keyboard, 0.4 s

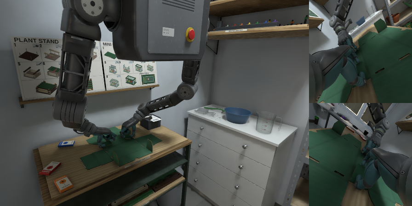R -166 542 1007, -19 97 -14, -77 -23 -60, 22, tips 17 21 107, 17 72 107, 6 44 74, -10 40 66. L -264 542 921, 18 97 13, -77 22 -60, 22, tips 17 -21 108, 17 -72 108, 6 -44 74, -10 -40 66. Base. Camera 1446, 1 29 96, 100 -2 0

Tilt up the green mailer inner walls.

R> d49 r49 w11 i2 l3 z7 thumb 0 -1 -1 index -1 5 0 L> a21 r49 s44 k2 j3 z7 thumb 0 -1 -2 index -1 -5 -1
